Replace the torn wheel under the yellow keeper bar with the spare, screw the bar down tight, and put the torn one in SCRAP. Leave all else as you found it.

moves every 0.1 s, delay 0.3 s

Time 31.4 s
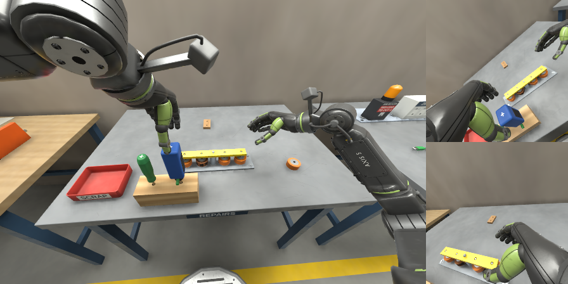C541 R538574351426567495493500600073t515503625i521591626m504591625r488592622l472593608e615585279 L477547313501600498503498400074t515497624i521409626m504409626r488408622l472407608e401506275 E496541

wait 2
Lt500501500i500498500
Lt500505500i501494500m500496500r500510499l500505502
Lt500510500i502493500m501491500r501538485l502525502
Lt500513499i503488499m502487500r502550460l507551485
Lt500510499m502489500r502538453l506549461
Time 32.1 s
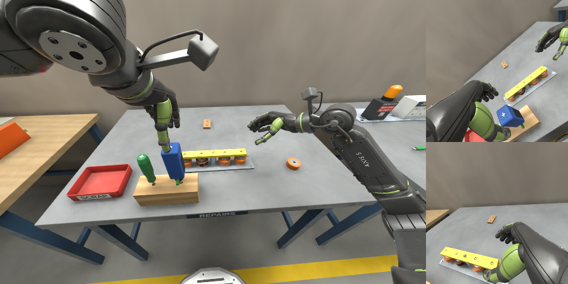C541 R538574351426567495493500600073t515503625i521591626m504591625r488592622l472593608e615585279 L477547313501600498503498400075t515498624i521408626m504409626r488409622l472407608e401505275 E496541

Li501494499r501514463l502528453
Lr501503484
Lr500501495l501499488
Lt500494501i500503501m500503499r500500495l501499495
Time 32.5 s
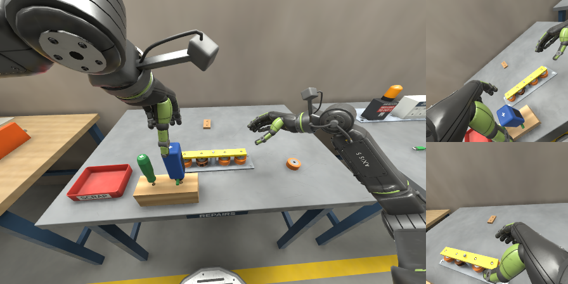C541 R538574351426567495493500600073t515503625i521591626m504591625r488592622l472593608e615585279 L477547313501600498503498400096t515511623i524395625m506395626r489460579l478462584e401506275 E496541

L502500498502500499500t500484501i500512501m500512499
L507500498504500499500i500512501m500511500
L515501499507500498500t500488500i500510499m500513500
L523503499510500497500t500489500i500509499m500512500
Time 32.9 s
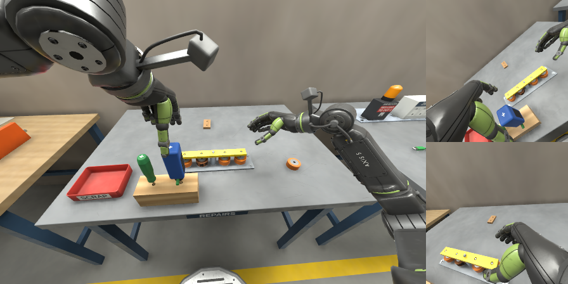C541 R538574351426567495493500600073t515503625i521591626m504591625r488592622l472593608e615585279 L477547313502600498503498400096t515509624i524397625m506396625r490460568l479462561e401506275 E496541

L530508502512499496500t500492500i500511500m500512500
L534512505513499495500t500489500i500504500m500503500l500500499
L534518511512499496500t500498500i500502500m500502500l500499500e534495516
L531524516509498497500t500494500i500503500m500503500e536499519
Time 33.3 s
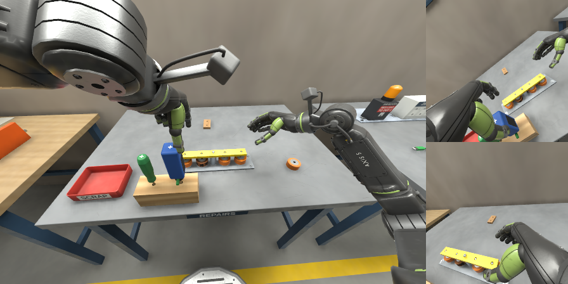C541 R538574351426567495493500600073t515503625i521591626m504591625r488592622l472593608e615585279 L485548314505599510503510401064t515492624i524412625m506413625r490460566l479461560e405504276 E496541

L526529522504498499500t501486498i499509500m500509499r500500497l500499498e533507522
L519532526500499501500t500499500i500501500m500501500r501500500l500501500e527514523
L511534529497499503500t500506500i501500500m500499500e520518521
L505535530494499504500i501498500m500497501r500500501l500500501e516520519
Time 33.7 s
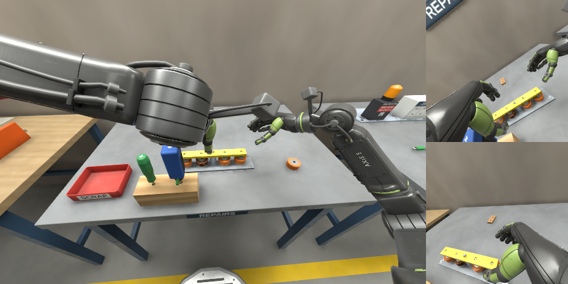C541 R538574351426567495493500600073t515503625i521591626m504591625r488592622l472593608e614585279 L499557320509596525507524403052t515485624i524417625m506417625r490460566l479460560e419502284 E496541

L500535531491499505500
L497534531490499505500l501500500
L496532529490499505500
L495527525491499505500
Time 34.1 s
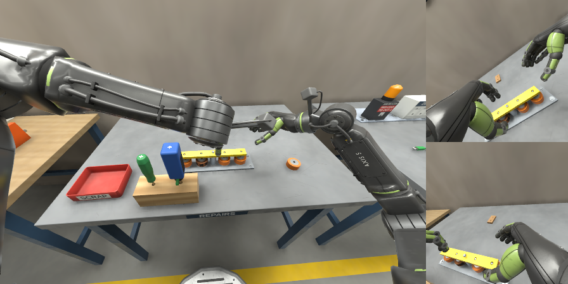C541 R538574351426567495493500600073t515503625i521591626m504591625r488592622l472593608e614585279 L504572333504598518507517402053t515487624i524419625m506418625r490460566l478461559e429509293 E496541

L495519518493499504500
L496512511495500502500
L498506505498500501500
L498501501
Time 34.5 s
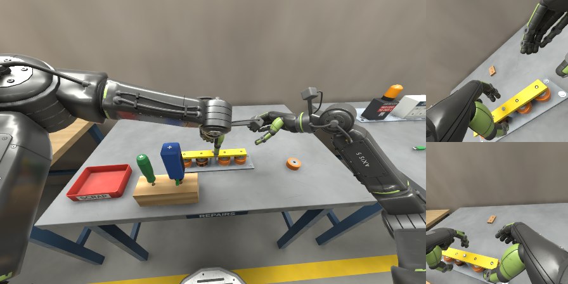C541 R538574351426567495493500600073t515503625i521591626m504591625r488592622l472593608e614585278 L502586344496600503508503400054t515488624i524419625m506418626r490460566l479461559e433519299 E496541

hold
hold
hold
L499501499
L499504500
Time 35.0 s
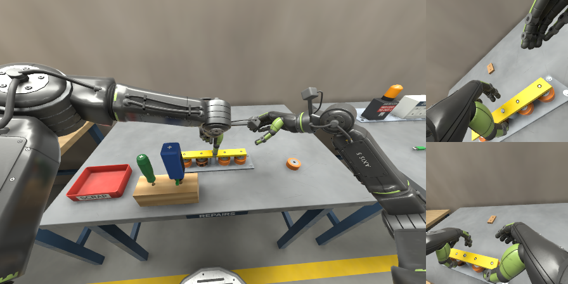C541 R538574351426567495493500600073t515503625i521591626m504591625r488592622l472593608e614585278 L502589347494600499508500400054t515488624i524419625m506418626r490460566l479461559e434521301 E496541

L499508500e503502501
L499511500t500496500i500504500m500504500
L499513499t500492500i499504500m500504499
L499512499t500496500i500503500m500504500
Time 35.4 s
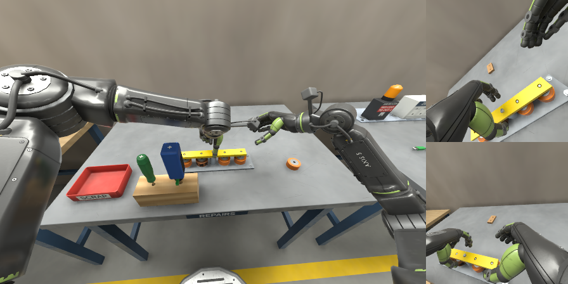C541 R538574351426567495493500600073t515503625i521591626m504591625r488592622l472593608e614585278 L501590347495600500508500400054t515488624i524419625m506418626r490460566l479461559e434522301 E496541

L499508499t500492499i499504499m500504499r500500499l500500499
L499505499t500497500i500505500m500504500r500500501l500499500
L499503498t500497500m500505500l500500501
Lt500498501i500504501m500504501r500500501l500500501
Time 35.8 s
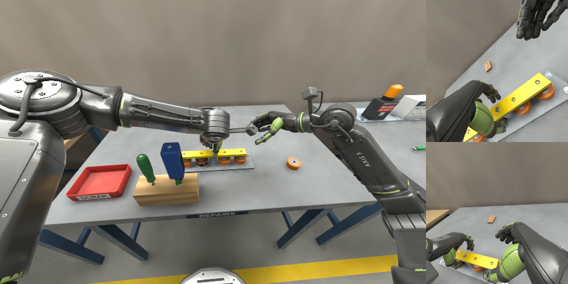C541 R538573351426567495493500600073t515503625i521591626m504591625r488592622l472593608e614585279 L501595347495600500508500400045t515482624i524423625m506422625r490460566l479461559e434524302 E496541

Lt500497500i500505500m500504500
L499499500t500497500i500505500m500505500
Lt500496500i500502500m500506500
Lt500496500
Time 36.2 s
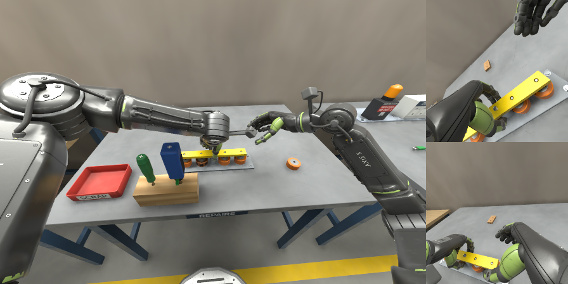C541 R538573351426567495493500600073t515503625i521591626m504591625r488592622l472593608e614585279 L501597347495600500508500400035t515478624i523428626m506428626r490460567l479461560e435525302 E496541

L500499498t500499500i500502500m500501500
Lt501487497i499509498m500507497r500500498l500500498
Lt502474491i498515495m500513494r500500497l501500497
Lt503467487i498519494m499518492
Lm499517493r500500497l501499497
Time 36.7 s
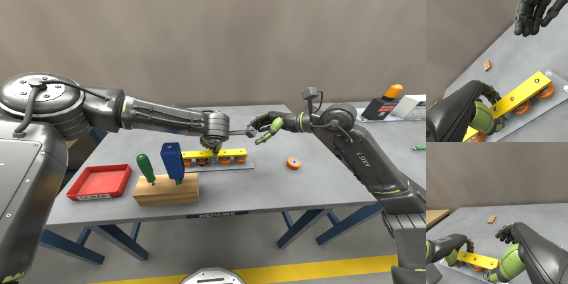C541 R538573351426567495493500600073t515503625i521591626m504591625r488592622l472593608e614585279 L501597347495600500508500400030t515476624i524431626m506431626r490460567l479461560e435525302 E496541

Lt504468487i498519494m499518493r500500497
Ll501500498
Lr500500497l500500498
L499498499
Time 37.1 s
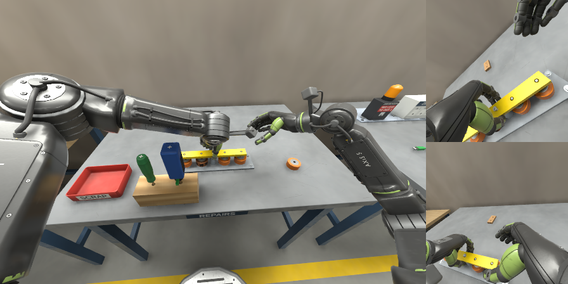C541 R538573351426567495493500600073t515503625i521591626m504591625r488592622l472593608e614585278 L501597347495600500508500400026t515473624i524432625m506432625r490460563l479460556e435525302 E496541

L499496499r500500497l500500498
L499494499
L499494499r500499498l500499498
L499494499
hold
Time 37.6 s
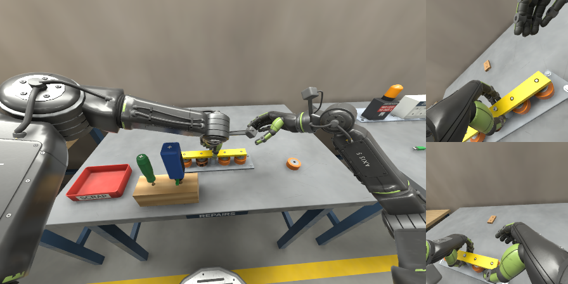C541 R538573350426567495493500600073t515503625i521591626m504591625r488592622l472593608e614585278 L501597347495600500508500400026t515473624i523432625m506432625r490460559l479460554e435525302 E496541

L499496499r500499499l500499499
L499496499
hold
L499497499r499499499
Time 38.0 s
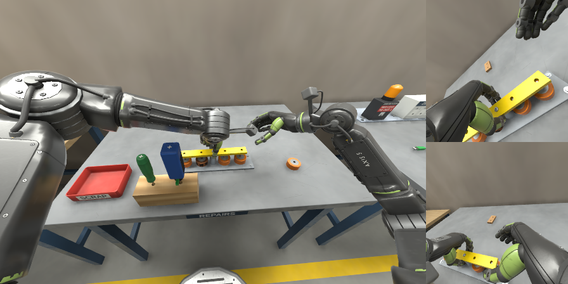C541 R538573350426567495493500600073t515503625i521591626m504591625r488592622l472593608e614585278 L501595347495600500508500400026t515473624i523433625m506432625r490459558l478459552e434524302 E496541

L499497499
L499496499
L499496499
L499495499
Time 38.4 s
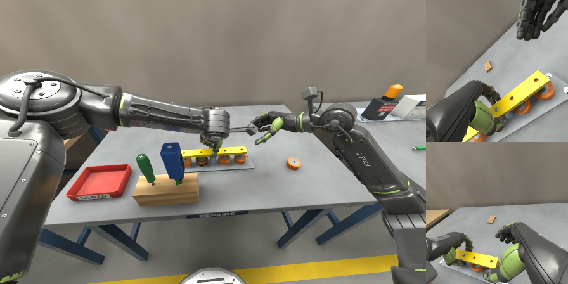C541 R538573351426567495493500600073t515503625i521591626m504591625r488592622l472593608e614585278 L501594347495600500508500400026t516474624i523433625m506433625r490458557l478458551e434524302 E496541

L499493499
L499492499
L499492499
hold
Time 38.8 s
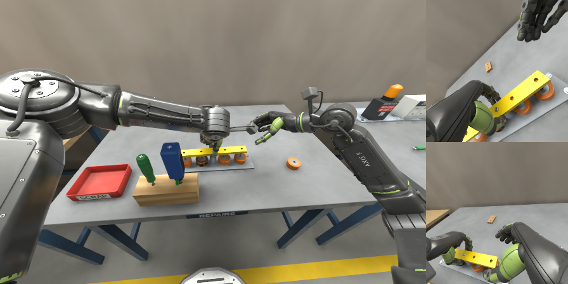C541 R538573351426567495493500600073t515503625i521591626m504591625r488592622l472593608e614585278 L501593347495600500508500400026t516474624i523433625m506433625r490458556l478458551e434524302 E496541

L499497499
Lt502467487i498518494r500499499
hold
R499498499i500501500r500498500l500499500
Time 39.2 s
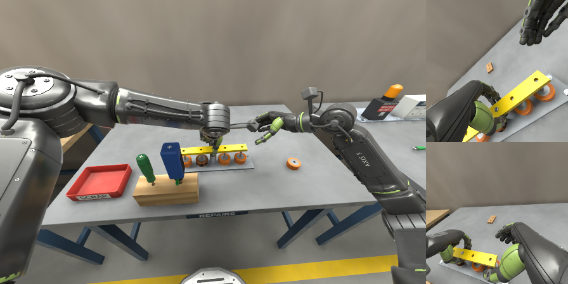C541 R538573351426567495493500600073t515503625i521591626m504591625r488592622l472593608e614585278 L501591347495600500508500400026t516474624i523433625m506433625r490458556l478458551e434523301 E496541

R497495499500499499500t500505500i500499500m500499500 L499495499
R493490498501498498500t500501500 L497490499500501500500
R487482498501497496500t500505500i500498500m500498500 L492482500500502500500e492490495
R481475498502496494500t500499500m500499500 L487475500500504500500e486487492
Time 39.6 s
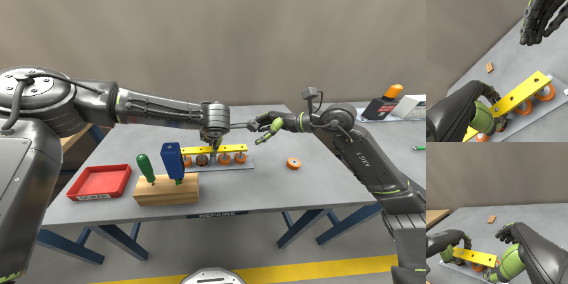C541 R538573351426567495493500600073t515503625i521591626m504591625r488591622l472592608e614585279 L501591347495600500508500400026t515474624i524433625m506433625r490457556l478458551e434523301 E496541

R474470498503494492500 L481467501500506500500e478487489
R469470498503493491500 L476462501500508500500e472488486
R465474497503492489500 L472459502500509500500e469489484
R464481497503491488500 L470460503499510500500e468492483
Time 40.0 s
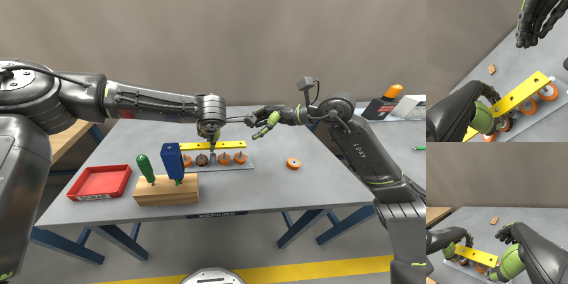C541 R533567350430571493489499599068t515507625i521589626m504589625r488590622l472592608e611581285 L498585347494600500505500400026t515473624i524433625m506433625r490457556l478458551e430519299 E496541

R463492497504491488500 L467461503499511500500e468495483
R462503497504491489500 L464463503500511500500e467498482
R464513497503492489500 L461468504500512500500e467503482
R466520497503492490500 L459471504500513500500e468507482
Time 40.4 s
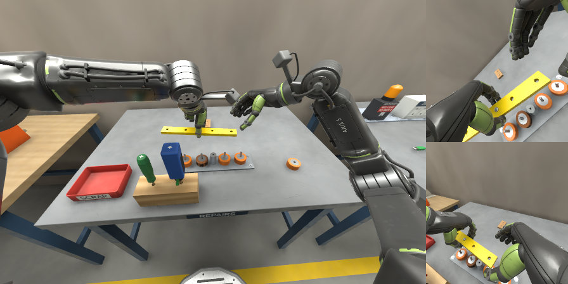C541 R520557349443581488476498597070t515505625i521589626m504589625r488590622l472592608e599571300 L488569349494600500491500400026t515474624i524433625m506433625r490457556l478458551e418514292 E496541

R469527497503492491500 L457477504500514500500e470511484
R472532497503493492500 L456484505500515500500e471514485
R475535497503494492500 L455493505500515500500e474517487
R478535498503495493500 L456499505500515501500e477517487
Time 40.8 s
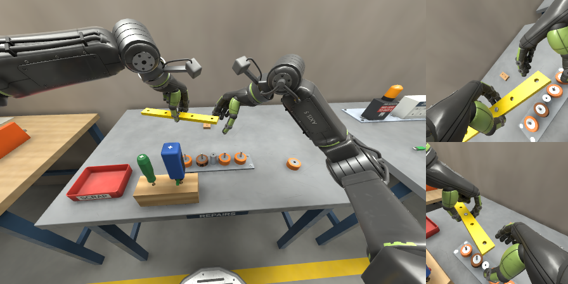C541 R505562348459590486464498593070t515505625i521589626m504589625r488590622l472592608e588568308 L471555351495600501474500404026t515473624i524433625m506433625r490457556l478458551e404515284 E496541

R482532498502496495500 L461504504500514501500
R486527498501496496500 L468506503500511500500
R491520498501497497500 L479506501500507500500
R495512498501499498500 L488504500500505501500
